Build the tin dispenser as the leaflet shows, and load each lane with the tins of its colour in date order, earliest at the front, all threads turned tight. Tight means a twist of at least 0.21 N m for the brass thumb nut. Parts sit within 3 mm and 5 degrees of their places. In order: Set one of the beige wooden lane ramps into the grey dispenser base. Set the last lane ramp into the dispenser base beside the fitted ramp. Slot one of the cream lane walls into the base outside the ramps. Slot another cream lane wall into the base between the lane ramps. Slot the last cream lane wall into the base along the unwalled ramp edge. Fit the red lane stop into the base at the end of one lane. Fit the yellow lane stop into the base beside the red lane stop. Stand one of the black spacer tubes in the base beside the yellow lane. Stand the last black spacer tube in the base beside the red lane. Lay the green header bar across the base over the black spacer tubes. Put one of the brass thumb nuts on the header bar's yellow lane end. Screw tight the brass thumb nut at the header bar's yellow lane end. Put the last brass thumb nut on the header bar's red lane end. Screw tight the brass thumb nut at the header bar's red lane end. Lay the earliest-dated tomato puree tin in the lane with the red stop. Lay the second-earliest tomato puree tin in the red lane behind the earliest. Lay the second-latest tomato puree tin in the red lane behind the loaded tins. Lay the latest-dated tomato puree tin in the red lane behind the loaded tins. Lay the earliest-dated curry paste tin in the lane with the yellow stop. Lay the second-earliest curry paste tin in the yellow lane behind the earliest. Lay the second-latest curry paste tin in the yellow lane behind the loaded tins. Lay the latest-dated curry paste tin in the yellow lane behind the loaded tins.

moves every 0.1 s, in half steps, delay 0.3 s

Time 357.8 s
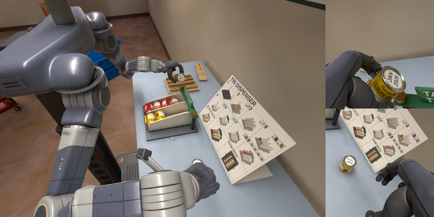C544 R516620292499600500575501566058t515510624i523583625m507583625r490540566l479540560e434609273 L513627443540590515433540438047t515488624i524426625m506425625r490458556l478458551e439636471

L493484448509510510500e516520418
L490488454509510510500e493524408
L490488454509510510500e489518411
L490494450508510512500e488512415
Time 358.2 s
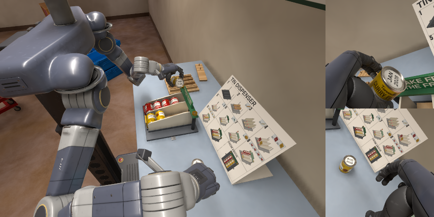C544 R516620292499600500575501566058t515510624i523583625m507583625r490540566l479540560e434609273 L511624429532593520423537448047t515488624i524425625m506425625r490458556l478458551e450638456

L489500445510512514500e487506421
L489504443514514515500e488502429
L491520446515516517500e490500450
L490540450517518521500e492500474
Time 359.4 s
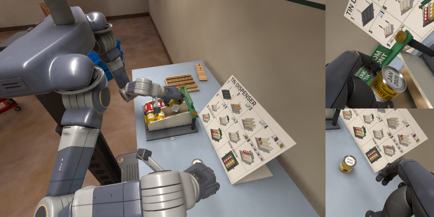C544 R516620292499600500575501566058t515510624i523583625m507583625r490540566l479540560e434609273 L507643405509591540403517481047t515488624i524425625m506425625r490458556l478458551e440643433

L498498502
L502508502
L504518501498502500500
L504530501t500477496m500510498r500499500
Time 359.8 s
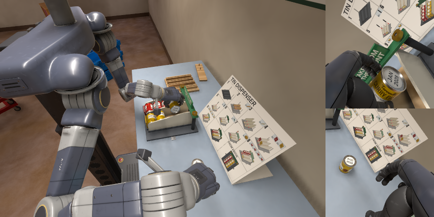C544 R516620292499600500575501566058t515510624i523583625m507583625r490540566l479540560e434609273 L507643404509591540403517481047t515488624i524425625m506425625r490458556l478458551e440643433

L500540502
L498548502
L498550502500500498500
L498544502
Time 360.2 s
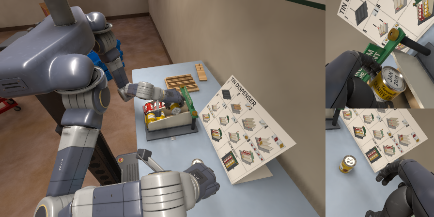C544 R516620292499600500575501566058t515510624i523583625m507583625r490540566l479540560e434609273 L508648404509592539403517482047t515488624i524425625m506425625r490457556l478458551e437644435

L498536502
L498520502
hold
L498498502
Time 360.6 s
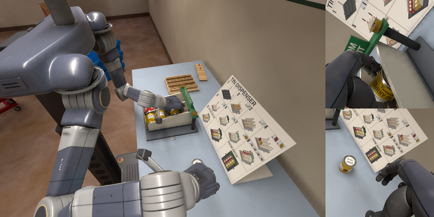C544 R516620292499600500575500566058t515510624i523583625m507583625r490540566l479540560e434609273 L508659404509591539403518482047t514487624i524425625m506425625r490457556l478458551e432644438

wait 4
L495498503
hold
hold
Lt502477496m500511497
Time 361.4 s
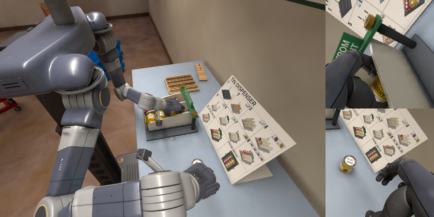C544 R516620292499600500575501566058t515510624i523583625m507583625r490540566l479540560e434609273 L508661404509592539403518482047t514487624i524425625m506425625r490457556l478458551e431644438

hold
R499498504502500500500t500493500i500508500m500508500 Lt501487499i499506499m500506499
R505498509505500505500t500489500i500512500m500512500 Lt500499500i500501500m500501500
R511506516512500510500i500510500 Lt500501500i500499500m500499500
R518524525521500518500 Lt500502500i500497500m500497500
R523538532527500523500 L498488500t500503500i500496500m500496500
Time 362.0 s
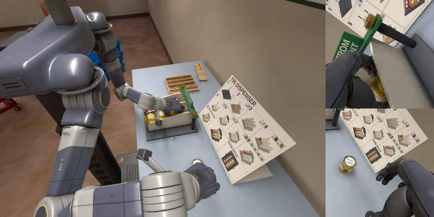C544 R517620293497600502575501566070t515505624i523590626m507590625r490540566l479540560e435608272 L508661405509592539403518482049t515488624i524425625m506424626r490457556l478458551e431644438

R525542533527500523500 L492466499t500504500i500493500m500493500r500501502l500501501
R525544531527500523500 L486440500t500502500r500502504l500501503
R525544533529502523500 L482414501498502502500t500498500r500501503l501502506
R523544532529502523500 L484404511495506503500r500501506l501501504
